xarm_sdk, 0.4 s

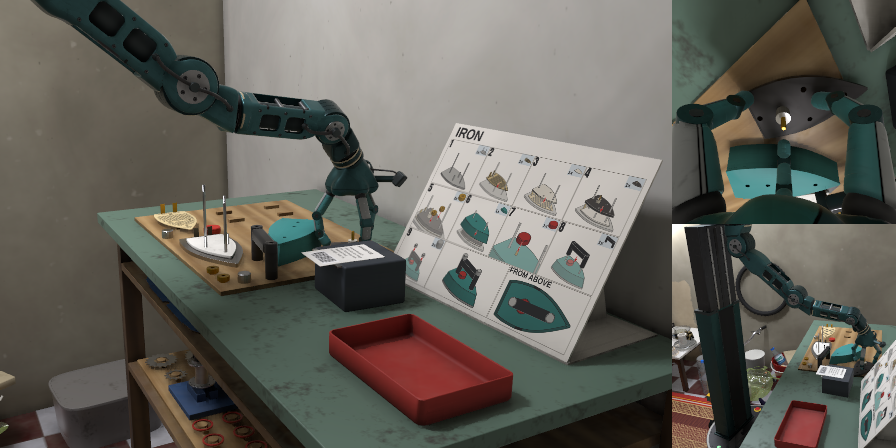R 639 128 35, 1 -4 -100, -80 -60 2, 78, tips 0 -48 152, 39 22 153, -42 24 152. Base. Camera 238 -1181 440, 26 93 -26, 96 -27 1
arm.set_servo_cartesian([639.1, 128.4, 34.6, 178.9, -2.4, -53.0])
arm.set_gripper_position(449)
arm.move_thumb(0.0, -48.3, 152.4)
arm.move_index(38.9, 22.5, 152.8)
arm.move_middle(-42.3, 24.4, 152.1)
base.move(0.0, 0.0, 0.0)

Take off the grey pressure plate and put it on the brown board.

arm.set_servo_cartesian([636.5, 129.2, 61.0, 178.9, -2.5, -52.7])
arm.set_gripper_position(434)
arm.move_thumb(0.0, -45.9, 152.4)
arm.move_index(40.1, 23.0, 152.7)
arm.move_middle(-40.4, 23.1, 152.5)
